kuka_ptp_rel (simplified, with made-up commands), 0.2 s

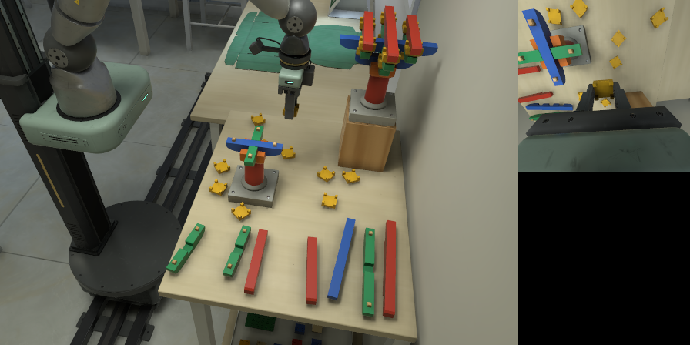R joints 2 30 2 96 -1 54 3, 580 -3 941, 1 0 -100, 3 100 0, 33. Torso joints 486. Base. Camera 663 -810 1524, -14 70 -70, 98 20 1

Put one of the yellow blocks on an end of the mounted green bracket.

PTP_REL {A1 2.76, A2 -5.49, A3 0.03, A4 5.52, A5 0.17, A6 -0.02, A7 -4.23}
GRIP(23.3)
